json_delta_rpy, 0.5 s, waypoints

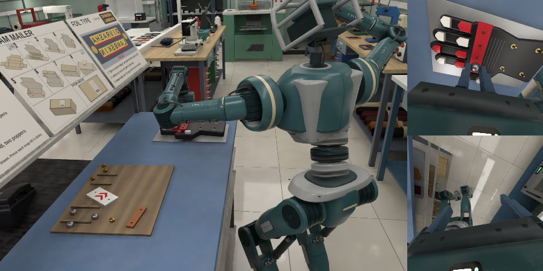R 312 -310 321, 0 0 -100, 0 -100 0, 110. L 506 296 81, -2 1 -100, -56 -83 0, 21. Base. Camera -787 800 646, 82 -38 -43, -44 -90 -5

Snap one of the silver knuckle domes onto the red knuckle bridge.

{"right": {"position": {"x": -0.1, "y": 0.2, "z": 0.2}}, "left": {"position": {"x": 55.3, "y": -39.0, "z": -1.1}, "rotation": {"roll": -0.2, "pitch": -0.6, "yaw": -0.2}, "grip": 0.09}, "base": {"forward": 0.0, "left": 0.1, "turn_left": 0.0}}
